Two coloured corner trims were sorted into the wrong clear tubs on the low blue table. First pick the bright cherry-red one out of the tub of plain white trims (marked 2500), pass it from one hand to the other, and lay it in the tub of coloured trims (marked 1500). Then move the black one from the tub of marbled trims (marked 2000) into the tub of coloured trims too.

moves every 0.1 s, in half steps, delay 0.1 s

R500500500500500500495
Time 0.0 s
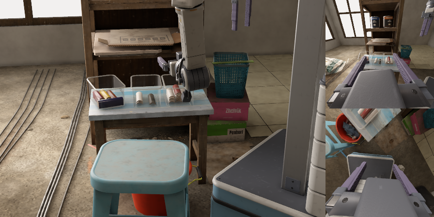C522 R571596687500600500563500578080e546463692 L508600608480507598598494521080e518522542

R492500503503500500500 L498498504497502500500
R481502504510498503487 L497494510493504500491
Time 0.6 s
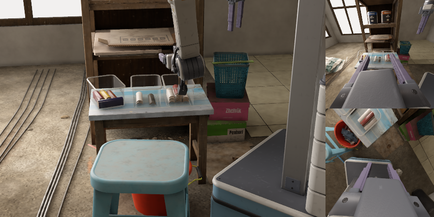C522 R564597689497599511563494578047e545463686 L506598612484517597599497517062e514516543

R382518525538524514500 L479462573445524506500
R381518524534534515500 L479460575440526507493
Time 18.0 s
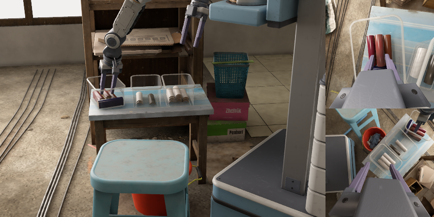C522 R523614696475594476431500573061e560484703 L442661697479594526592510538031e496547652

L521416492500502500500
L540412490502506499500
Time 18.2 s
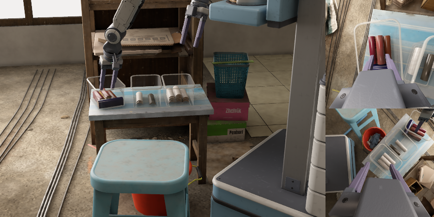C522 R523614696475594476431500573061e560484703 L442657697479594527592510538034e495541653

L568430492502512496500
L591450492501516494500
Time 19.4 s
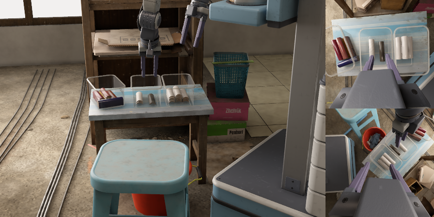C522 R523614696475594476431500573061e560484703 L486643695496594534599500511034e503513660

hold
hold
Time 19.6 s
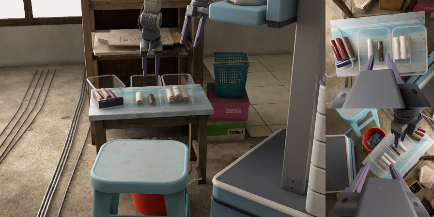C522 R523614696475594476431500573061e560484703 L487643695496594534599500511034e504513660

hold
hold
L500510500
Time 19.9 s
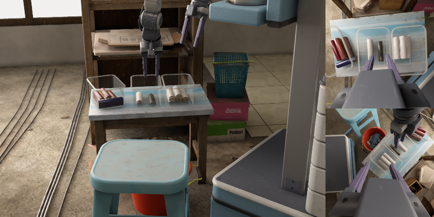C522 R523614696475594476431500573061e560484703 L487643695497594534599500511034e504513660

L500522503
L501542504
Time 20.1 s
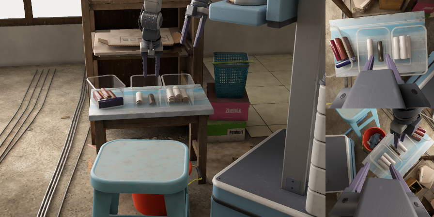C522 R523614696475594476431500573061e560484703 L487644695497594534599500511034e504513660

L499562506
L499580508
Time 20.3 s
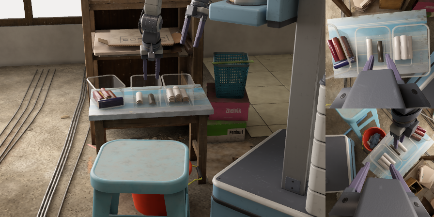C522 R523614696475594476431500573061e560484703 L487648696497594534599500511034e503516661

L499588508
L499588508
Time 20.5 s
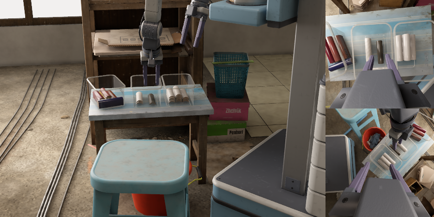C522 R523614696475594476431500573061e560484703 L487654696497594534599500511034e503521662

L498580507
L499566506
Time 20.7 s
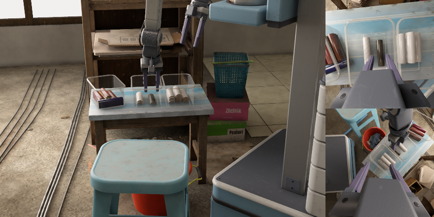C522 R523614696475594476431500573061e560484703 L487661697497594534599500511034e502529663

L498548504
L498532504
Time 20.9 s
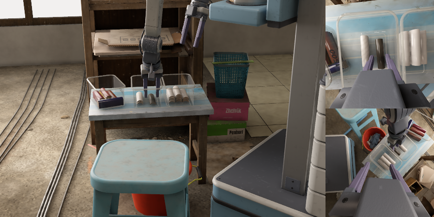C522 R523614696475594476431500573061e560484703 L487666697497594534599500511034e503535663

L500520503
hold
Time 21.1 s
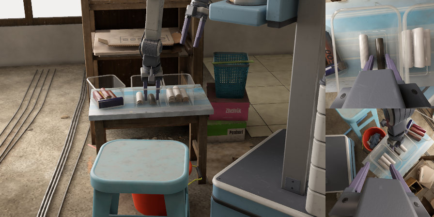C522 R523614696475594476431500573061e560484703 L487669698497594534599500511034e503538663

L500504500
hold
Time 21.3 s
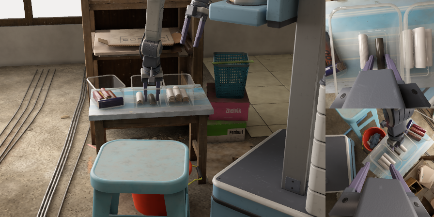C522 R523614696475594476431500573061e560484703 L487670698497594534599500511034e503539663

hold
L500504500500500500487
hold
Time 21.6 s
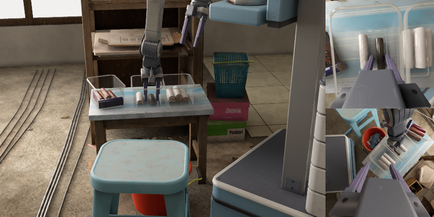C522 R523614696475594476431500573061e560484703 L487670698497594534599500511034e503539663

hold
hold
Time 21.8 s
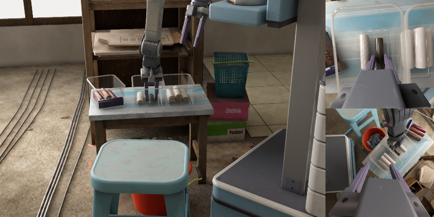C522 R523614696475594476431500573061e560484703 L487670698496594534599500511026e503539663

L500500500500500500495
L502496499
L500482497
L500462497
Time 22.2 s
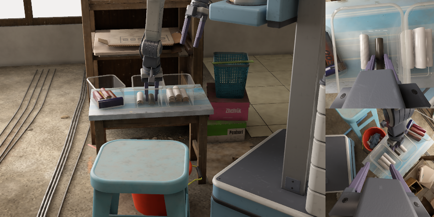C522 R523614696475594476431500573061e560484703 L487670698496594534599500511026e503539663

L499434496
L501412492
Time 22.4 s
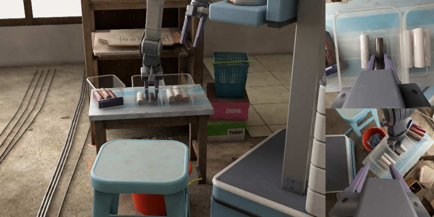C522 R523614696475594476431500573061e560484703 L487668698496594534599500511025e503537663

L502398489
L502396489
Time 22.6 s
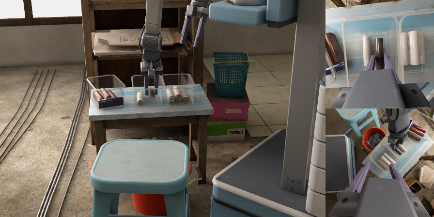C522 R523614696475594476431500573061e560484703 L487663697496594534599500511025e503530663

L503408490
L503430490
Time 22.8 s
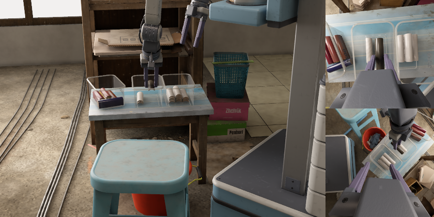C522 R523614696475594476431500573061e560484703 L487653696496594534599500511025e503522662

L502456493
L502478496
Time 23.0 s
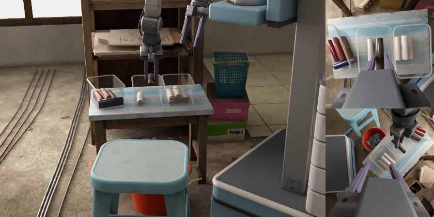C522 R523614696475594476431500573061e560484703 L487647696496594534599500511025e503515661

L502490499
hold
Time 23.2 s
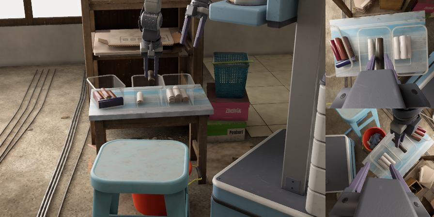C522 R523614696475594476431500573061e560484703 L487644695496594534599500511025e504513660

hold
hold
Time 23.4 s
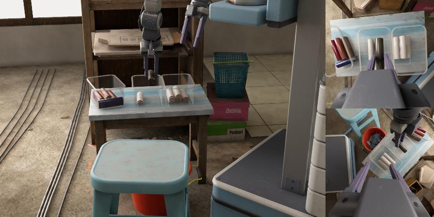C522 R523614696475594476431500573061e560484703 L487643695496594534599500511025e504513660

L486500501500496500500
L468500504500494500500
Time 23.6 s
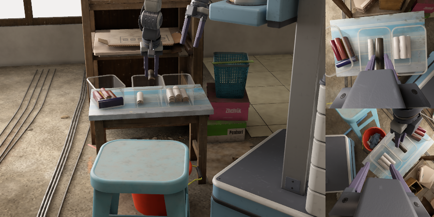C522 R523614696475594476431500573061e560484703 L487643695496594534599500511025e504513660

L438500504500488500500
L411500504500484500500
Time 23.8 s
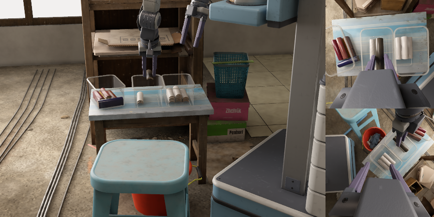C522 R523614696475594476431500573061e560484703 L484643696496594534599500513025e503513660

L388500506500478500500
L374500508500476500500
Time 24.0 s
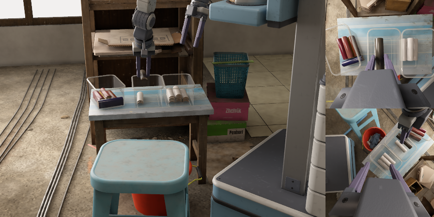C522 R523614696475594476431500573061e560484703 L479643696495594534599500516025e501514658

L364500508500474500500
L359500508498472501500
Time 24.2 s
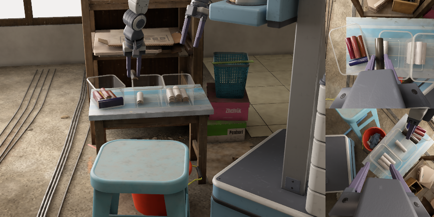C522 R523614696475594476431500573061e560484703 L470643696493594534598499522025e499517656

L368510506498474501500
L385524506498478501500
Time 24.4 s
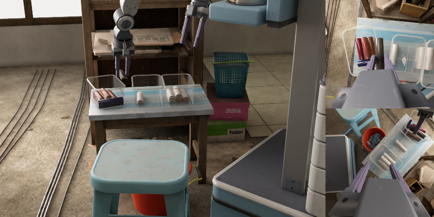C522 R523614696475594476431500573061e560484703 L458643697491594534596499529025e496521653

L415542506498484501500
L443558507498488501500
